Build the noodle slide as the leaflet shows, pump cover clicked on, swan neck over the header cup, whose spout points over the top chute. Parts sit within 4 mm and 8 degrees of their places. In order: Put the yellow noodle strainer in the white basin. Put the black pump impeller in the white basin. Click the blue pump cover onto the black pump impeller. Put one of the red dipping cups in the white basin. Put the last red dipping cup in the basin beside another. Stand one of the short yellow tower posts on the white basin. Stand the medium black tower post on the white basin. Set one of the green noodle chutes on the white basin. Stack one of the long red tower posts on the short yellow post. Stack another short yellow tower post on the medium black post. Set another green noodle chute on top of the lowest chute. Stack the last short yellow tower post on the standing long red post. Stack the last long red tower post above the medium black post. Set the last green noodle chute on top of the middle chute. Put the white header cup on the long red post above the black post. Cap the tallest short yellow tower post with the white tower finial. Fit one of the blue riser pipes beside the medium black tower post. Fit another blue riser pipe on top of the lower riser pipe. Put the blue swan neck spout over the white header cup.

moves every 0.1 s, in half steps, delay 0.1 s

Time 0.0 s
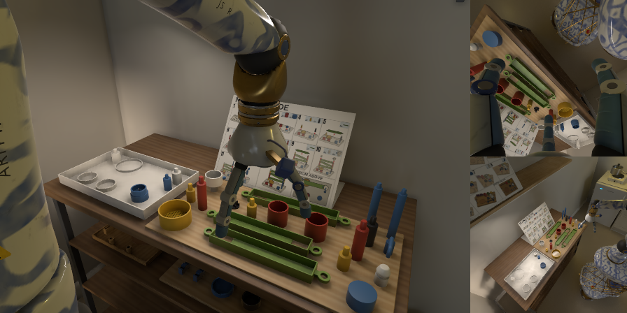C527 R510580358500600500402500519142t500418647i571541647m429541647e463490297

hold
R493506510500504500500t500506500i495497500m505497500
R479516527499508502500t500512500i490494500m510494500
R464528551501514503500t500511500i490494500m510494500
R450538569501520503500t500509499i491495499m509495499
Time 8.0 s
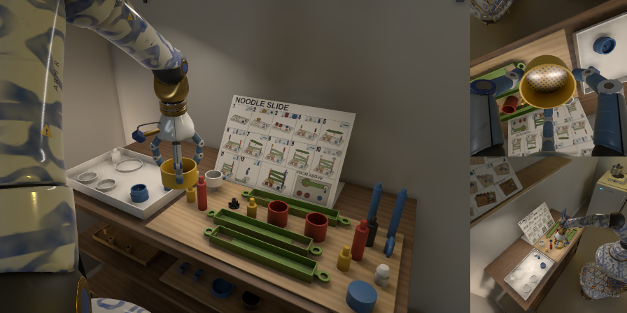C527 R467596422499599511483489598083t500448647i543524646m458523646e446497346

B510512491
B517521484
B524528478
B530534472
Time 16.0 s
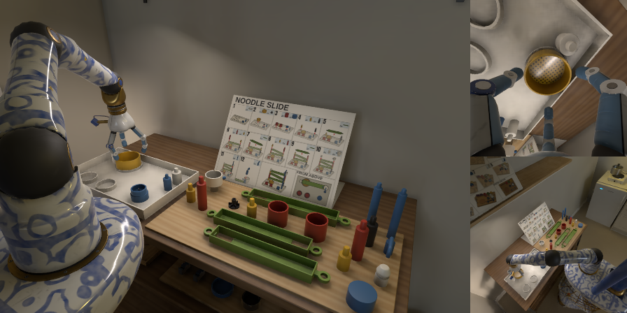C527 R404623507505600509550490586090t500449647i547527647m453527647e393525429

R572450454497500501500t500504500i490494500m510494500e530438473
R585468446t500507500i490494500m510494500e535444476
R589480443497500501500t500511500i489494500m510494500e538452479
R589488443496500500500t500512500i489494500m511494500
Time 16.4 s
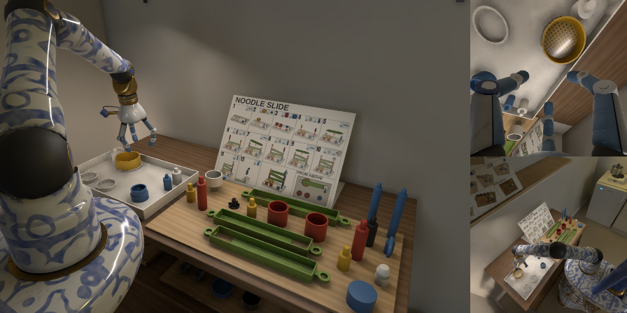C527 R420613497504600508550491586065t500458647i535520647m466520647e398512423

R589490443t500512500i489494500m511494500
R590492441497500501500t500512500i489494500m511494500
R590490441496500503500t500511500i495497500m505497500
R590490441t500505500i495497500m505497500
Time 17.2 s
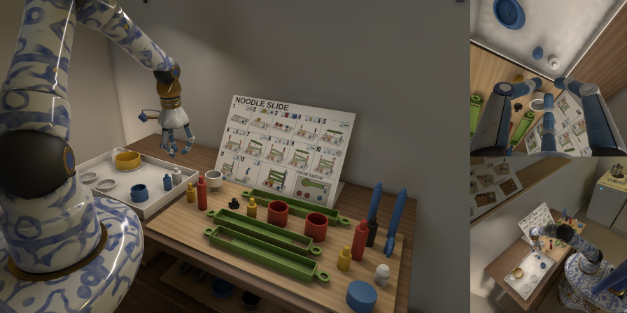C527 R460609470502600504550495586018t500481645i514508645m486508644e420498415

R592492442497500501500t500498502i505503502m496502502
R589490443497500501500i505503502
R589492443496500500500
R588496445
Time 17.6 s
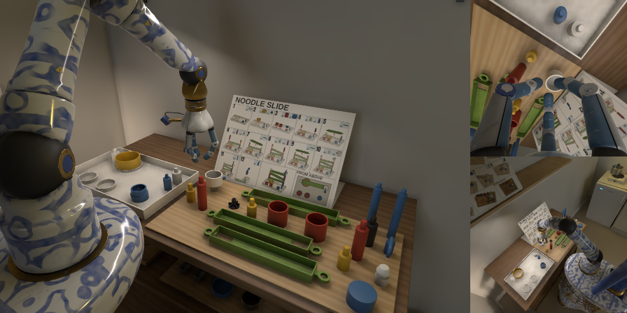C527 R480607457502600502551497586024t500480647i517510646m483510646e430496412

R585502446497500501500
R580518447
R570536453497500501500
R552556466e542532523
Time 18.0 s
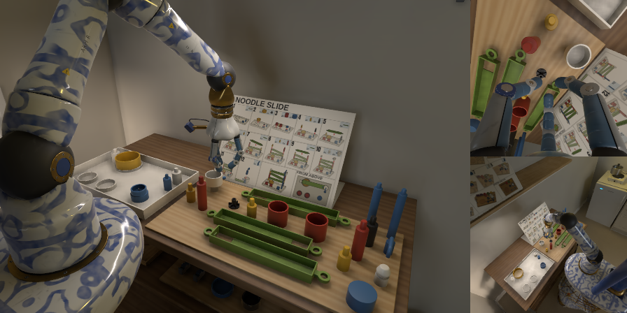C527 R497611446500600501550499586025t500479647i518511646m482510646e442498412

R535566480e535538528
R519562490
R507548495
R500526496
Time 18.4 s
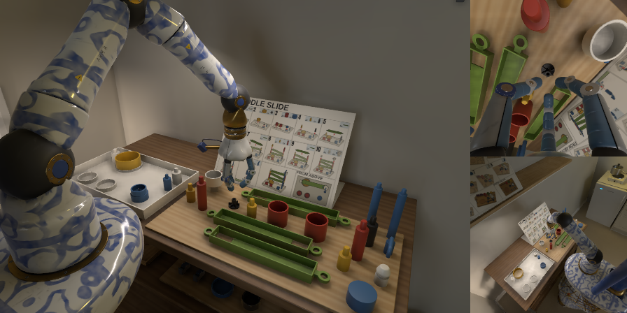C527 R502623443500600500550500586025t500479647i518511646m482510646e447504416

R498508499
hold
hold
R498512499
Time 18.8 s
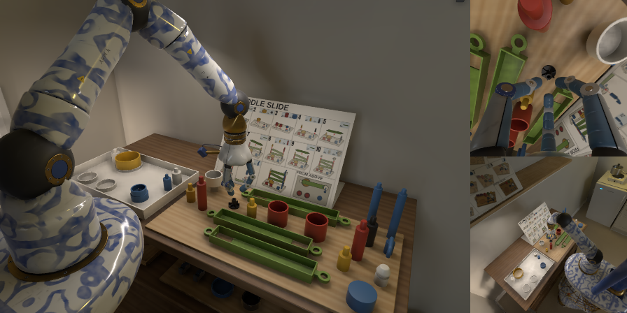C527 R502625443501600500550500586025t500479647i518511646m482510646e448506417

R497526501
R497534501
R500532500
R501528498
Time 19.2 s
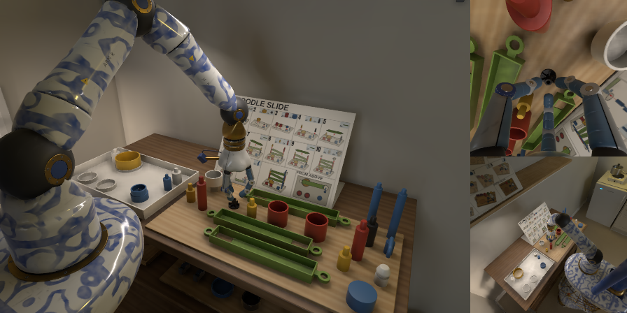C527 R501631443501600500550500586025t500479647i518511646m482510646e450508419

R498522499
R500512500
hold
hold
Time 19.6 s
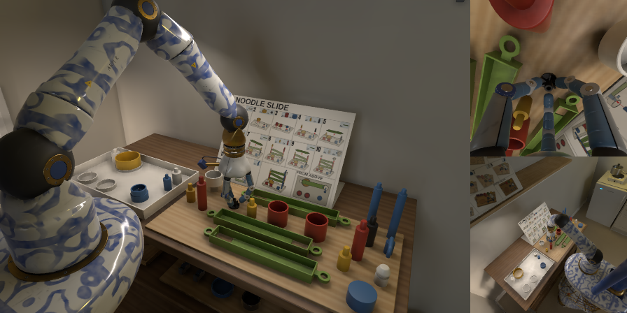C527 R501635443501600500550500586025t500479647i518511646m482510646e452511420

Rt500503500i498499500m502499500
Rt500505500i497498500m504498500
Rt500505500i496498500
Rt500505500i496498500m504498500
Rt500505500i496498500m504498500
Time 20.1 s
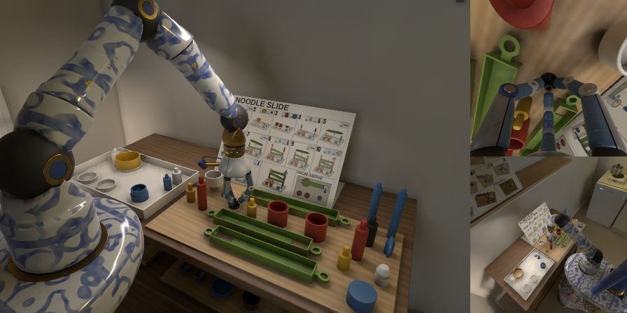C527 R501635443501600500550499586018t500484647i515509646m485509646e452511420

Rt500505500i496498500m504498500
Rt500506500i496497500m504498500
Rt500503499i498498499m503498499
Rt500507496i492495495m509495495
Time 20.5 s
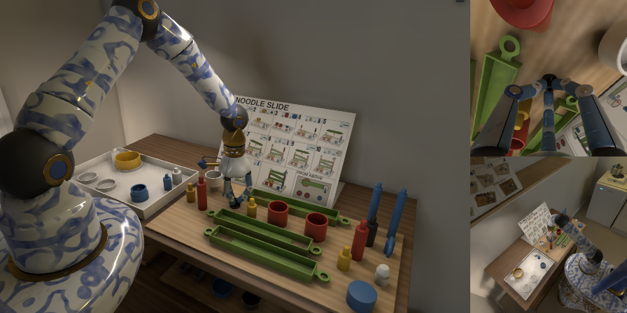C527 R501635443501600500550499586010t500489648i512508647m488507647e452511420

Rt500511493i486491491m515491491
Rt500512492i484491489m516490489
Rt500512493i485491490
Rt500511494m515491490
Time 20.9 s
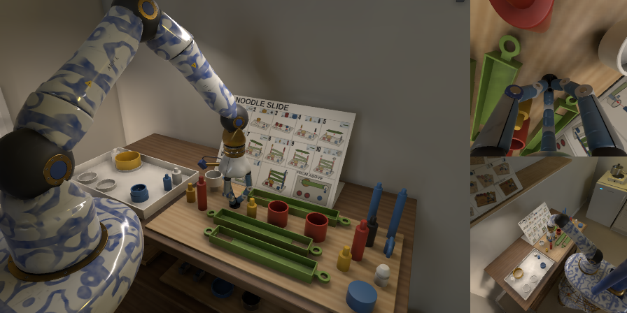C527 R501635443501600500550499586008t500490646i511507646m489506646e452511420

Ri485492491
Rm515492491
R500496500
R500478500
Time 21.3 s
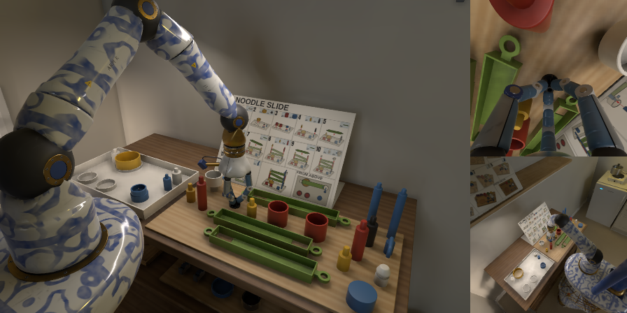C527 R501635443501600500550499586007t500490646i511506646m489506646e452511420

R497460494
R484450471
R468448445
R455450426499500502500
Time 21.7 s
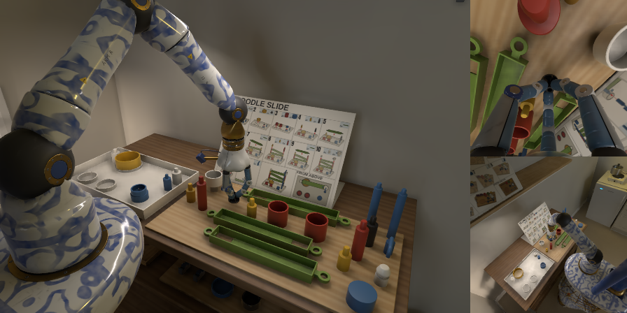C527 R500628440501600500551499586007t500490646i511507646m489506646e449505416

R445456421e459440444
R425462437
R408470465m516493490
R401482499
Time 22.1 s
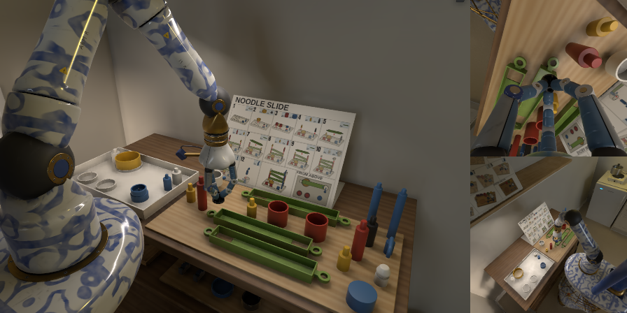C527 R487618426500600501551499586007t500490646i511507646m489506646e440492404

R397492527
R400498547
R403502555
R406504559
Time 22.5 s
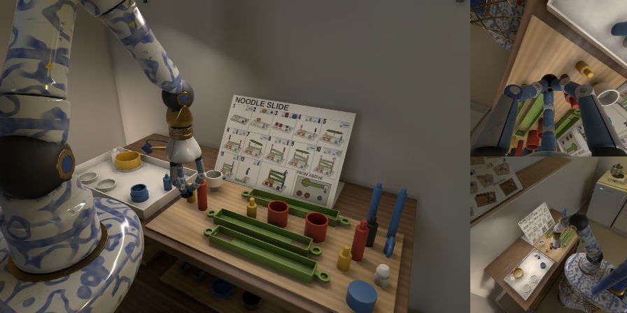C527 R466615430501600500551499586007t500490646i511507646m489506646e428487399

R406504559e444508516
R405504556
R406506557
R413510553
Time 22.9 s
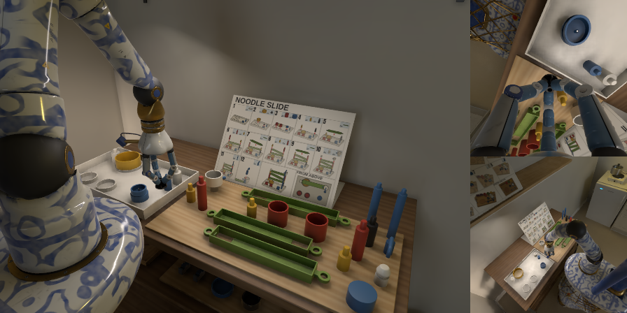C527 R445616443501600500551500586007t500490646i511507646m489506646e416489403

R419516550
R442524537
R463526523
R484516512
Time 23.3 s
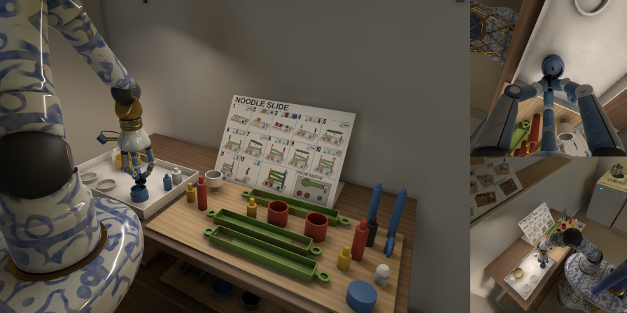C527 R428621454500600500551500586007t500490646i511507646m489506646e406495408

hold
R501500498
hold
hold
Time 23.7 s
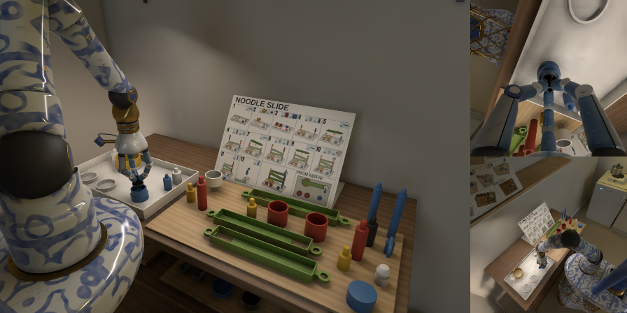C527 R427622454500600500551500586007t500490646i511507646m489506646e406495409

hold
R500504500
R498510499
R498514499
R500516500
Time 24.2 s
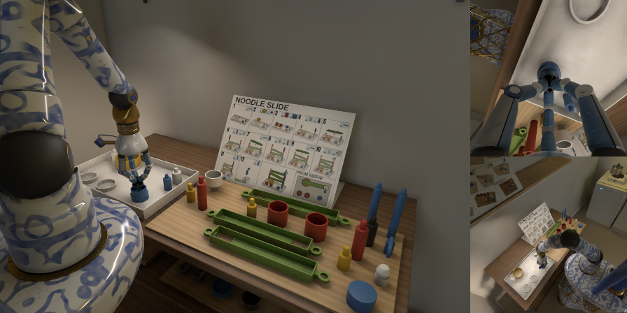C527 R427623454500600500551500586007t500490646i511507646m489506646e406495410

R500518500
R500518500
R501512498
hold
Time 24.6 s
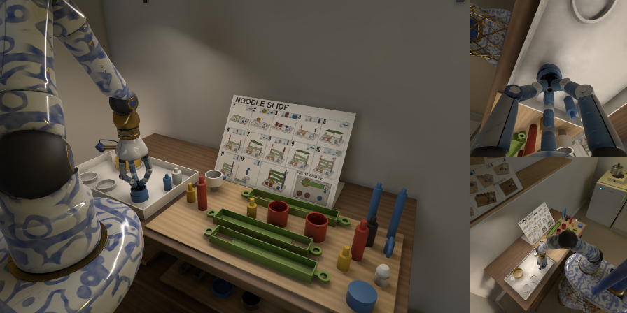C527 R426627454500600500551500586007t500490646i511507646m489506646e407498412

hold
hold
R500508500
R500514500t500508496i488494494m512494493
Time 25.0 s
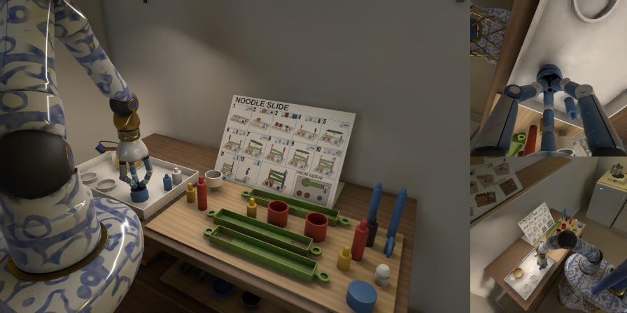C527 R427628454500600500551500586007t500490646i511507646m489506646e407498412

R500506500t500503499i496498498m504498498
R500498500t500499500i501500500m499500500
R500496500t500499500i501500500m499501500
Rt500498500i501501500m499501500
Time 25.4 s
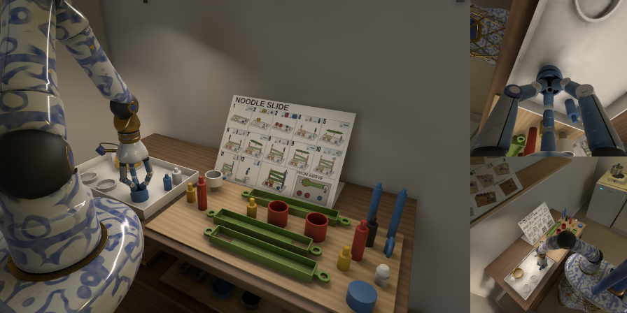C527 R426629454500600500550500586011t500488647i512507646m488507646e407499413

Rt500498499i502501499m499501499
Rt500493500i505503500m495503500
Rt500493500i505503500m495503500
Rt500494501i503502501m496502501
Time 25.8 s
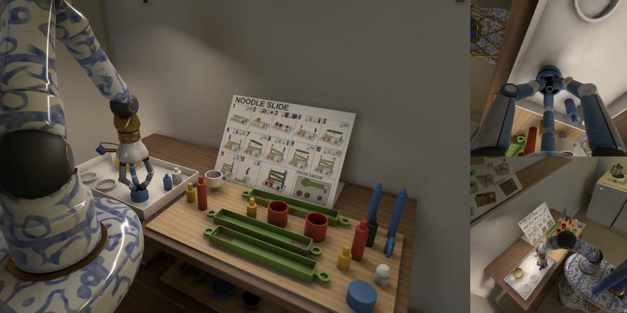C527 R426629454500600500551500586019t500484646i516509646m485509646e407498413

R500496500t500495501
R500480500i501500500
R504460497t500499500
R519450485
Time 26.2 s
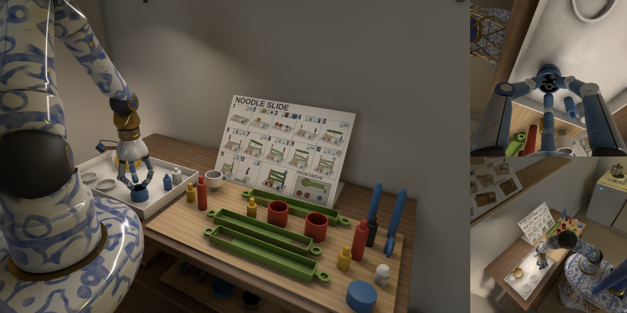C527 R427625454500600501550500586026t500478647i518510646m482510647e407496410

R540452471500502500500t500498500i503502500m497502500e513470462
R565466458500504500500t500492500i507504500m493505500
R584484445t500487500i512507500m488507500
R595496437498504499500t500484500i514508500m486508500
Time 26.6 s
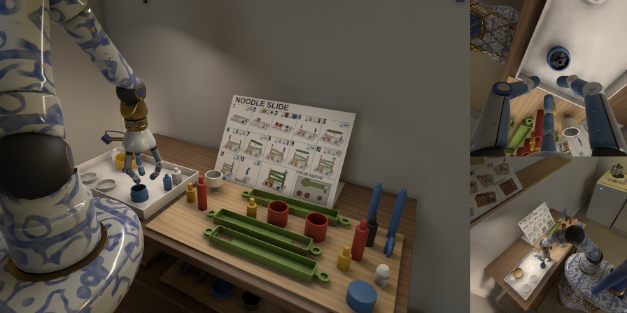C527 R437617447500600501552499585036t500473647i522513646m478513647e410491404

R596500435t500488500i511507500m489506500
R596500435498504499500m493504500
R596502435i503502500
R595502437498504499500
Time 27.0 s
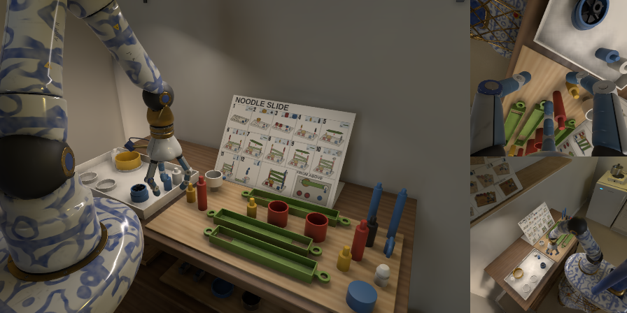C527 R458617433500600501554500584065t500459647i535520646m465520647e423488401

R593502436
R595502437501504498500e549504497
R595502437501504498500e551508498
R595502437498504499500
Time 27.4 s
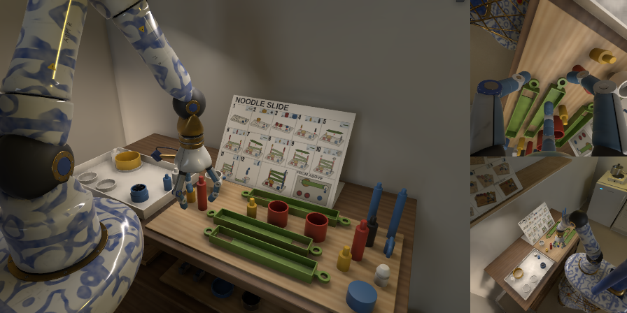C527 R478618419500600501556499583066t500459647i535521646m464521647e435488399

R595502437
R595502437499504497500
R595502437
R595502437500504500500
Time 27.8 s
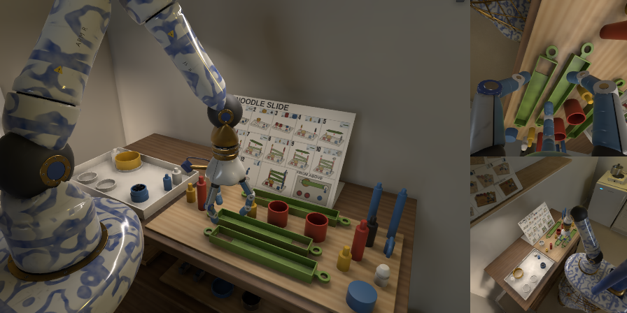C527 R498618405500600501558500581066t500459647i535521646m464521647e448490398

R595502437500504500500
R595502437
R593500436499504497500e560530489
R594500434e558534488
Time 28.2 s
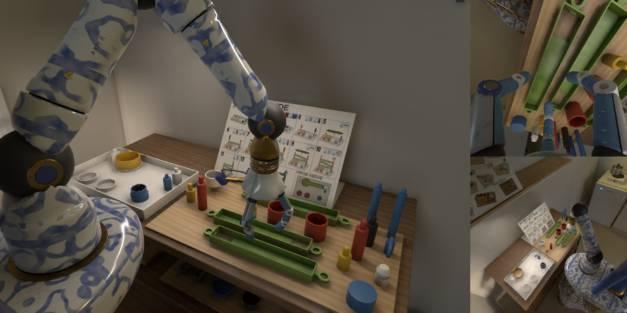C527 R519619391499600501560500580066t500459647i535521646m464521647e462495394

R595502437499504497500
R595502437
R595502437501504498500
R595502437501504498500
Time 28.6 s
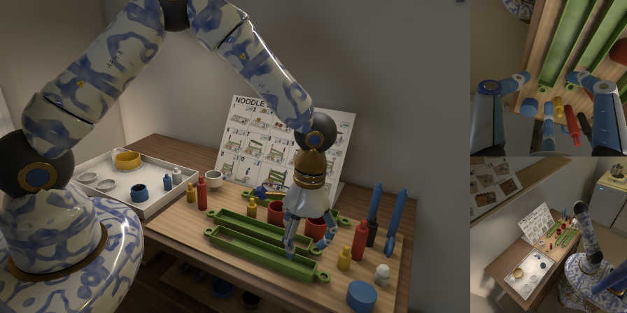C527 R541619375499600500562500578066t500459647i535521646m464521647e479506389

R592504438
R588508440499504497500
R583514447
R562522460
